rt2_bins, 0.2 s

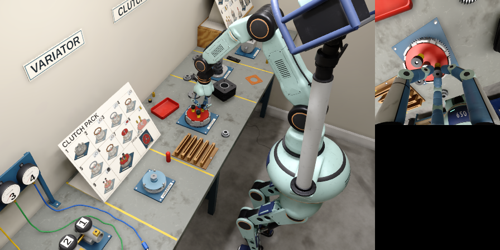R 438 -65 85, 1 -1 -100, -86 -52 0, 16, tips 0 -16 146, 14 8 147, -13 8 146. Base. Camera -38 999 1111, 33 -63 -71, -88 -47 0

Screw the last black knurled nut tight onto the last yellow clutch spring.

0 128 128 128 129 127 47 253 128 128 128 128 128 128 128 128 128 128 128 128
